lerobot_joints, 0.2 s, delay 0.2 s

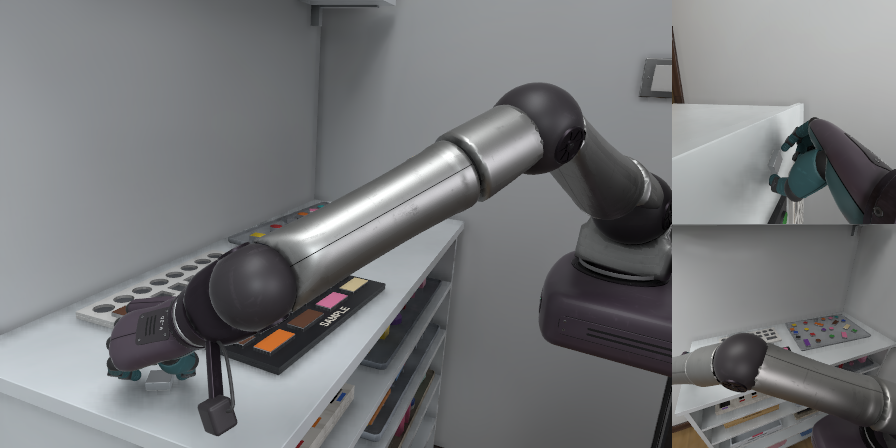R joints -72 68 -16 46 -45 56 38, 491 562 18, 43 -53 -73, 78 62 0, 24, tips 15 20 124, 15 74 126, 7 43 74, -10 40 66, -21 39 60. Torso joints 574. Base. Camera 36 931 362, 50 -83 -27, -85 -53 5
{"j1.pos": -72.4, "j2.pos": 68.5, "j3.pos": -16.0, "j4.pos": 46.1, "j5.pos": -45.3, "j6.pos": 55.7, "j7.pos": 38.4, "grip.pos": 25, "thumb_x.pos": 14.9, "thumb_y.pos": 19.5, "thumb_z.pos": 124.1, "index_x.pos": 15.0, "index_y.pos": 74.0, "index_z.pos": 125.5, "middle_x.pos": 6.5, "middle_y.pos": 43.3, "middle_z.pos": 74.0, "ring_x.pos": -10.2, "ring_y.pos": 40.1, "ring_z.pos": 66.1, "little_x.pos": -21.4, "little_y.pos": 39.0, "little_z.pos": 59.7, "t1.pos": 574.5, "forward.pos": 0.0, "left.pos": 0.0, "turn_left.pos": 0.0}

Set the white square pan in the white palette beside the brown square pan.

{"j1.pos": -72.7, "j2.pos": 69.2, "j3.pos": -16.3, "j4.pos": 45.4, "j5.pos": -45.7, "j6.pos": 56.6, "j7.pos": 38.0, "grip.pos": 25, "thumb_x.pos": 15.0, "thumb_y.pos": 19.4, "thumb_z.pos": 124.1, "index_x.pos": 15.0, "index_y.pos": 74.5, "index_z.pos": 125.5, "middle_x.pos": 6.6, "middle_y.pos": 43.7, "middle_z.pos": 73.7, "ring_x.pos": -10.3, "ring_y.pos": 40.0, "ring_z.pos": 65.9, "little_x.pos": -20.6, "little_y.pos": 39.3, "little_z.pos": 59.1, "t1.pos": 574.5, "forward.pos": 0.0, "left.pos": -0.1, "turn_left.pos": 0.0}
